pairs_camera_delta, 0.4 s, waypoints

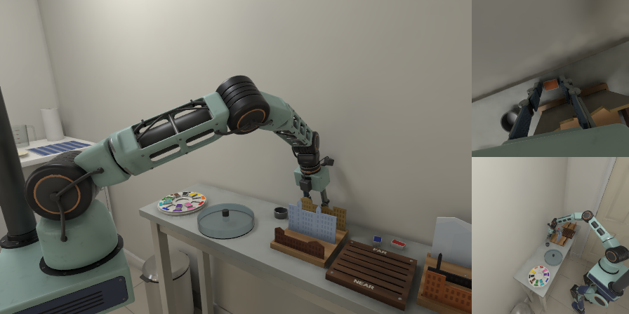R 285 192 992, 26 84 47, 71 16 -69, 45. Base. Camera 504, -4 -96 -28

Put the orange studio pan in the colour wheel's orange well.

position x=+0 y=+0 z=+0 grip=-17 | base forward=+0 left=+0 turn_left=+0.0
